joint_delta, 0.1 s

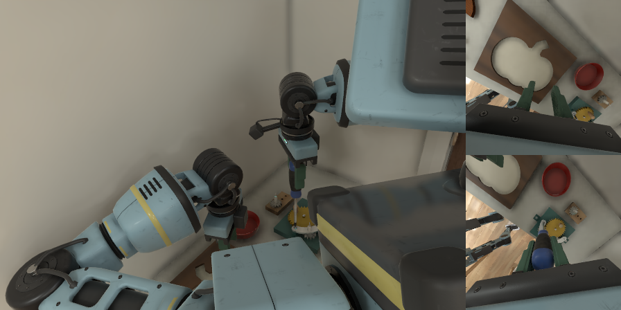R joints 126 -4 -90 74 -81 92 -16, 486 94 197, 1 0 -100, 100 6 1, 29. L joints 91 62 -63 131 -101 98 -51, 403 269 117, 9 -1 -100, 90 -43 9, 33. Torso joints 405. Base. Camera -118 282 695, 83 -7 -56, -15 -98 -9

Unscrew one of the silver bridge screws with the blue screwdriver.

R506498492496513494786471 B500500500
